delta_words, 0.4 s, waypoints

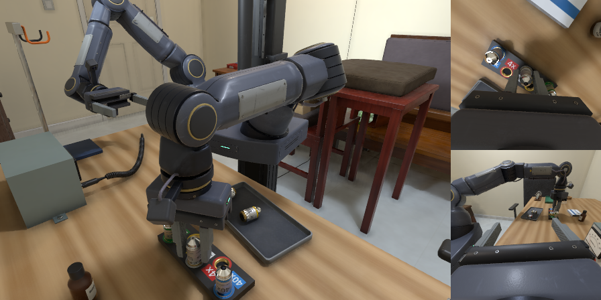R -247 221 695, 83 7 -56, -55 -7 -83, 110. L -53 334 319, 0 100 0, -96 0 29, 29. Camera 370, -1 45 89, 100 1 0

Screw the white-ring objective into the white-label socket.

R tipaway 0 L right 0 ccw 56
